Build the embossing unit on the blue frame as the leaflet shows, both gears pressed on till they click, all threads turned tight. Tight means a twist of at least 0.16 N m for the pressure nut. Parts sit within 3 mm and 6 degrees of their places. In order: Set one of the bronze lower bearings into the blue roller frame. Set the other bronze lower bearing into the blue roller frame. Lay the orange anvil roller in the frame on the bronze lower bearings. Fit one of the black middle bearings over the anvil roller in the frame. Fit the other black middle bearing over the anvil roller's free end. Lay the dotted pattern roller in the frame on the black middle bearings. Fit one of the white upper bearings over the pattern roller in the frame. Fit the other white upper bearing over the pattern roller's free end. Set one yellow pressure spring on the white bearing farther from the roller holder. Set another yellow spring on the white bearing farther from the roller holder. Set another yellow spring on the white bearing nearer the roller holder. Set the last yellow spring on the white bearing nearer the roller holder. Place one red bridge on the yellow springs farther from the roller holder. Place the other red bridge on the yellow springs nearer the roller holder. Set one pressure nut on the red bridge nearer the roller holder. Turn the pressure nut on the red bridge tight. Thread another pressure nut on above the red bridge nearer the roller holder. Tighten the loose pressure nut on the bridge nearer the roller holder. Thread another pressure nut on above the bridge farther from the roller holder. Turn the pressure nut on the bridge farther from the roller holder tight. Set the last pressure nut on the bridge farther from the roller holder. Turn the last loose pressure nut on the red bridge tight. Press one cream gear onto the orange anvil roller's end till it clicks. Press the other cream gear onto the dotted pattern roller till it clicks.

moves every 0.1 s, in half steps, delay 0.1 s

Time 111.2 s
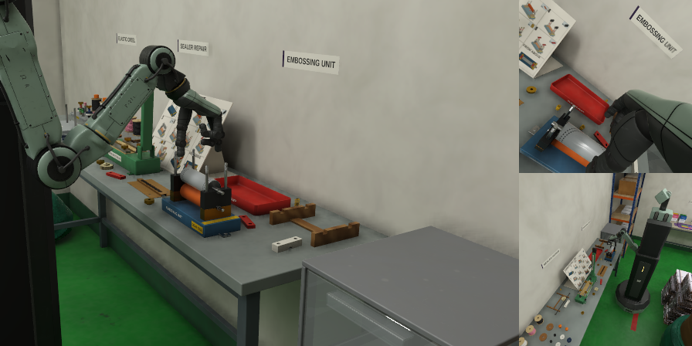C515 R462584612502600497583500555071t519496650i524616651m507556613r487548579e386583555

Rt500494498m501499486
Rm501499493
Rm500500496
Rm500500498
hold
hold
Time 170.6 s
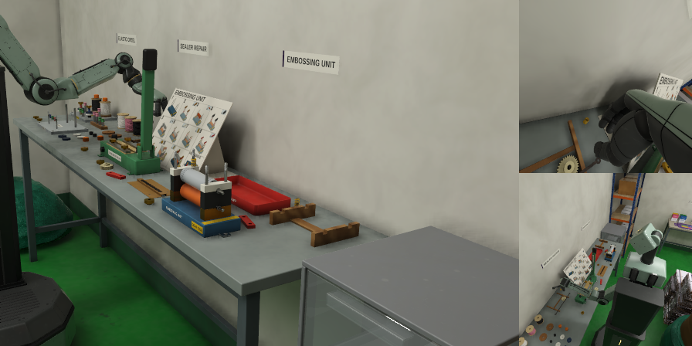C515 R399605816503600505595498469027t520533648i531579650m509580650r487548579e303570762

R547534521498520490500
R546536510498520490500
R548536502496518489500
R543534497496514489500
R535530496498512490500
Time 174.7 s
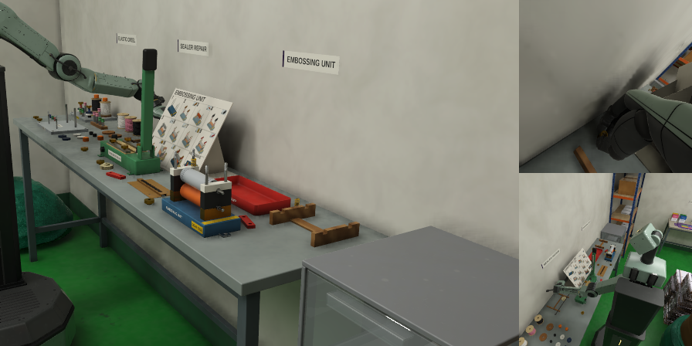C515 R418626819516599499585486449005t520543648i531567650m508566650r487550570e319549778

R487440505503498497500
R475444506503494497500t500510497i499495498r500502499
R465452509505492494500t500512496i499494497m500494497
R459456508508490493500t501513496
R453458503508490493500
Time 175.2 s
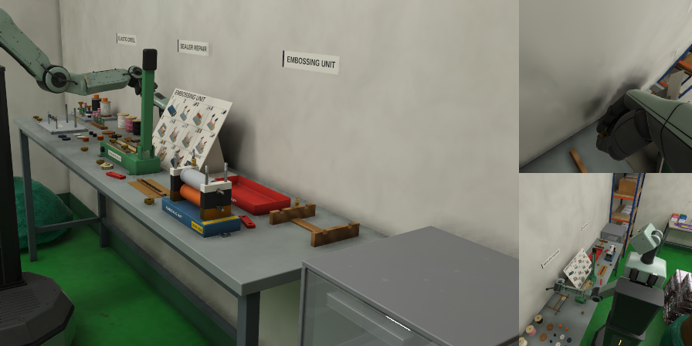C515 R412612822520598504586485452004t519543648i531566649m508566650r487552568e311560772

R447460500508490493500
R448458488507490494500
R452454470505492494500
R459454449505496494500
R471456423503500497500
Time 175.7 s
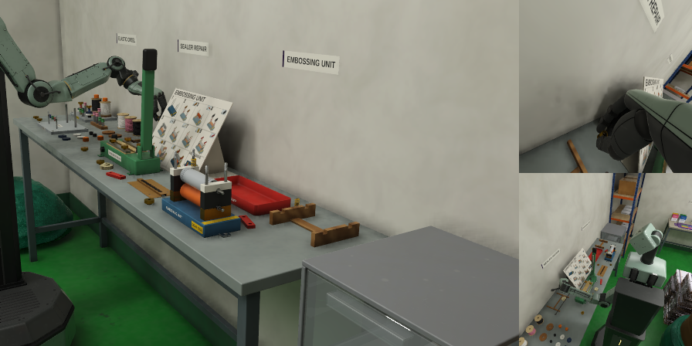C515 R398599818526596513589481459004t520543648i531566649m508566650r487552568e297572762

R483460407503504499500
R487464398501506498500
R490470395498506499500
R497476394497508501500
R501482391497510501500
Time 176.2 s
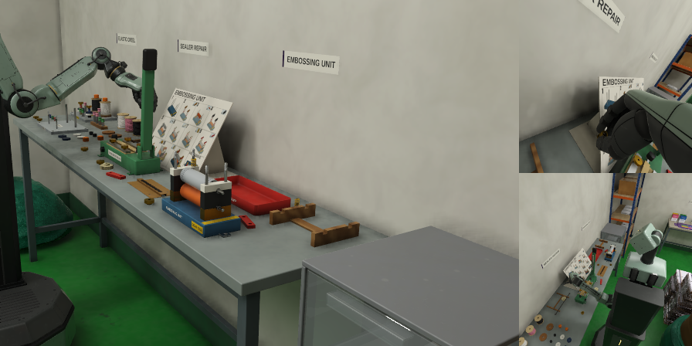C515 R394589791528595513587480455004t520543648i531566649m508566650r487552568e289579748

R501486391497512501500
R496486391497512501500
R492486391497512501500
R487484393497512501500
R480484394497510501500
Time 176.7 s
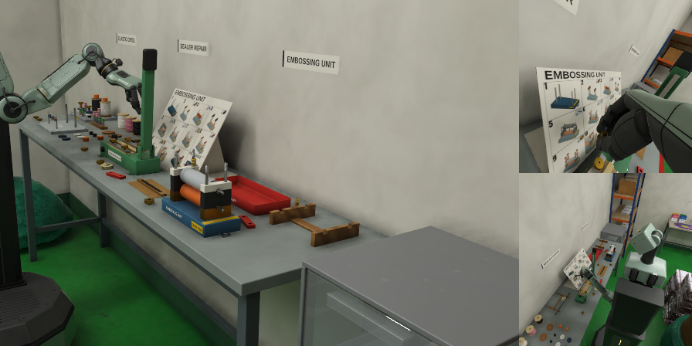C515 R393584761528595509582481446004t520543648i531566649m508566650r487552568e285583738

R475484395497510501500
R470482397496512500500
R471484399495512502500
R481490401496512505500
R500500403494512508500
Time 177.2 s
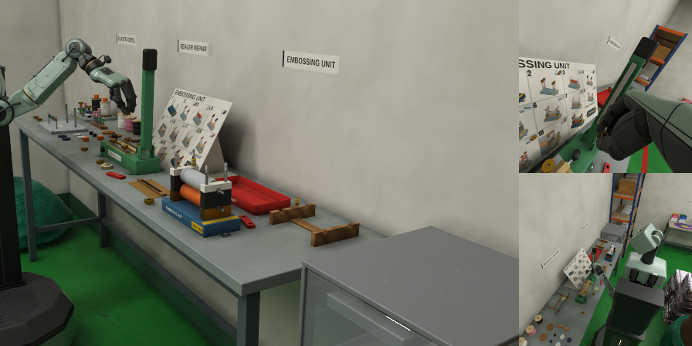C515 R386580732528596504577481439004t520543648i531566649m508566650r487552568e278585730

R522508402493514510500
R534512401494514513500
R535512397495514515500
R533508397496514514500
R533502397499512508500
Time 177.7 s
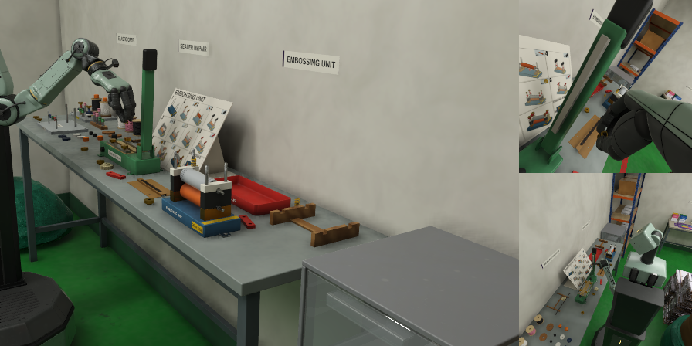C515 R392582704516599498571487431004t520543648i531566649m508566650r487552568e288583725

R532498396498512504500
R530494395497514501500
R526492393498514499500
R523490394498512499500
R530492399498510499500
